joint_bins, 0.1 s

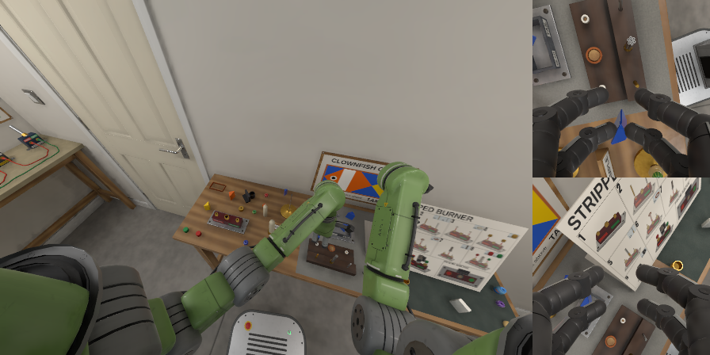R joints 12 -36 96 63 108 129 -92, 466 -384 301, 20 -47 -86, -92 -40 1, 28, tips 18 -23 147, 18 22 146, -18 23 146, -18 -23 146. L joints -43 3 63 39 54 -127 68, 418 -169 166, -6 -15 -99, -92 39 0, 23, tips 18 19 147, 18 -19 147, -18 -11 145, -18 11 144. Torso joints 836. Base. Camera 112 10 831, 66 8 -75, 13 -99 0

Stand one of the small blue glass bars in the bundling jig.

128 125 129 130 128 128 128 58 128 128 128 128 128 128 128 128 128 128 128 128 127 126 130 129 128 127 129 46 128 128 128 128 128 128 128 128 128 128 128 128 128 138 120 119
